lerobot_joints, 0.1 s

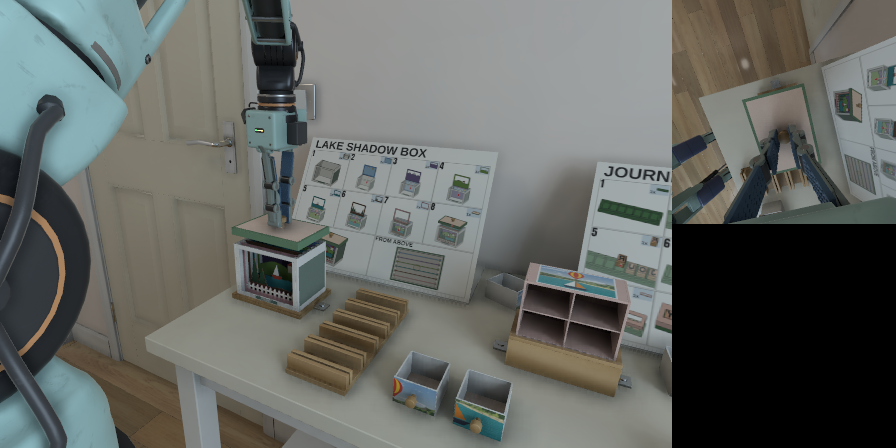R joints -7 42 22 78 -16 63 -58, 577 205 167, 0 1 -100, 100 -2 0, 18. Torso joints 353. Base. Camera -20 -228 400, 83 45 -33, 47 -88 1
{"j1.pos": -6.6, "j2.pos": 41.9, "j3.pos": 22.1, "j4.pos": 77.8, "j5.pos": -15.9, "j6.pos": 63.3, "j7.pos": -58.2, "grip.pos": 13, "t1.pos": 353.1, "forward.pos": 0.0, "left.pos": 0.0, "turn_left.pos": 0.0}

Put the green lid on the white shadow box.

{"j1.pos": -6.6, "j2.pos": 42.2, "j3.pos": 22.2, "j4.pos": 78.2, "j5.pos": -16.0, "j6.pos": 62.6, "j7.pos": -58.5, "grip.pos": 7, "t1.pos": 353.1, "forward.pos": -0.1, "left.pos": -0.2, "turn_left.pos": 0.0}
